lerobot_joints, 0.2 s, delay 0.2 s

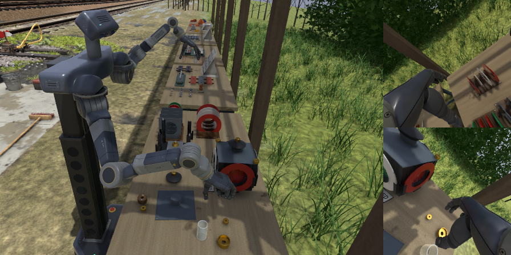R joints 52 55 -40 70 48 -78 -20, 594 -412 168, 1 1 -100, 99 16 1, 72, tips 15 3 124, 24 90 125, 6 90 125, -10 40 66, -22 39 59. L joints 82 102 -50 68 93 -94 -9, 446 517 464, 0 0 -100, -100 0 0, 96, tips 15 12 123, 21 -106 124, 4 -106 125, -13 -107 122, -28 -104 102. Torso joints 666. Base. Camera 480 -1100 841, 0 87 -48, 100 2 5
{"right_j1.pos": 52.5, "right_j2.pos": 54.7, "right_j3.pos": -39.7, "right_j4.pos": 70.0, "right_j5.pos": 48.1, "right_j6.pos": -77.8, "right_j7.pos": -19.7, "right_grip.pos": 75, "right_thumb_x.pos": 14.8, "right_thumb_y.pos": 3.0, "right_thumb_z.pos": 124.4, "right_index_x.pos": 24.1, "right_index_y.pos": 90.4, "right_index_z.pos": 125.3, "right_middle_x.pos": 6.1, "right_middle_y.pos": 90.2, "right_middle_z.pos": 125.3, "right_ring_x.pos": -9.8, "right_ring_y.pos": 40.2, "right_ring_z.pos": 66.0, "right_little_x.pos": -21.5, "right_little_y.pos": 38.9, "right_little_z.pos": 59.5, "left_j1.pos": 82.4, "left_j2.pos": 101.5, "left_j3.pos": -50.4, "left_j4.pos": 68.0, "left_j5.pos": 93.3, "left_j6.pos": -94.3, "left_j7.pos": -8.7, "left_grip.pos": 100, "left_thumb_x.pos": 15.0, "left_thumb_y.pos": 12.0, "left_thumb_z.pos": 123.1, "left_index_x.pos": 21.1, "left_index_y.pos": -105.6, "left_index_z.pos": 124.2, "left_middle_x.pos": 4.0, "left_middle_y.pos": -106.2, "left_middle_z.pos": 125.3, "left_ring_x.pos": -12.6, "left_ring_y.pos": -106.9, "left_ring_z.pos": 121.5, "left_little_x.pos": -28.2, "left_little_y.pos": -104.4, "left_little_z.pos": 102.2, "t1.pos": 665.8, "forward.pos": 0.0, "left.pos": 0.0, "turn_left.pos": 0.0}

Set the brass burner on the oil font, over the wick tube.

{"right_j1.pos": 49.4, "right_j2.pos": 56.6, "right_j3.pos": -37.3, "right_j4.pos": 50.4, "right_j5.pos": 46.0, "right_j6.pos": -64.7, "right_j7.pos": -25.1, "right_grip.pos": 75, "right_thumb_x.pos": 14.9, "right_thumb_y.pos": 3.1, "right_thumb_z.pos": 124.4, "right_index_x.pos": 24.1, "right_index_y.pos": 90.6, "right_index_z.pos": 125.3, "right_middle_x.pos": 6.1, "right_middle_y.pos": 90.6, "right_middle_z.pos": 125.3, "right_ring_x.pos": -9.8, "right_ring_y.pos": 40.1, "right_ring_z.pos": 66.1, "right_little_x.pos": -21.0, "right_little_y.pos": 38.8, "right_little_z.pos": 58.7, "left_j1.pos": 82.4, "left_j2.pos": 101.5, "left_j3.pos": -50.4, "left_j4.pos": 68.0, "left_j5.pos": 93.3, "left_j6.pos": -94.4, "left_j7.pos": -8.7, "left_grip.pos": 100, "left_thumb_x.pos": 15.0, "left_thumb_y.pos": 12.0, "left_thumb_z.pos": 123.1, "left_index_x.pos": 21.1, "left_index_y.pos": -105.6, "left_index_z.pos": 124.2, "left_middle_x.pos": 4.0, "left_middle_y.pos": -106.2, "left_middle_z.pos": 125.3, "left_ring_x.pos": -12.6, "left_ring_y.pos": -106.9, "left_ring_z.pos": 121.5, "left_little_x.pos": -28.2, "left_little_y.pos": -104.4, "left_little_z.pos": 102.2, "t1.pos": 665.8, "forward.pos": -0.2, "left.pos": 0.0, "turn_left.pos": 0.0}
